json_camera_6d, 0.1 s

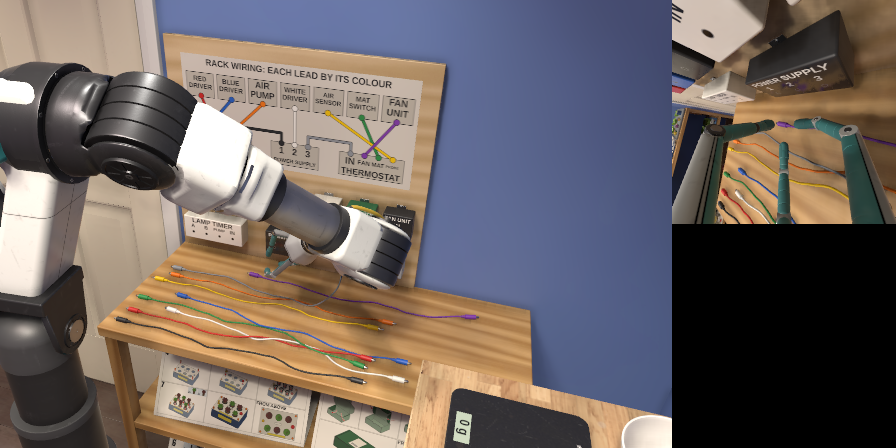R -165 101 1430, -53 28 80, 42 91 -5, 35, tips 0 -23 199, 21 12 199, -21 12 200. Base. Camera 1629, 4 -87 -50
{"arm": {"position": [-0.165, 0.101, 1.430], "rotation": [0.740, -0.307, 0.598, 0.415, 0.908, -0.048], "gripper": 0.035, "thumb": [0.000, -0.023, 0.199], "index": [0.021, 0.012, 0.199], "middle": [-0.021, 0.012, 0.200]}, "base": [0.000, 0.000, 0.000]}

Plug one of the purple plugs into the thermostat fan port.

{"arm": {"position": [-0.187, 0.126, 1.469], "rotation": [0.752, -0.295, 0.590, 0.407, 0.911, -0.062], "gripper": 0.028, "thumb": [0.000, -0.019, 0.199], "index": [0.017, 0.010, 0.199], "middle": [-0.016, 0.010, 0.200]}, "base": [0.000, 0.000, 0.000]}
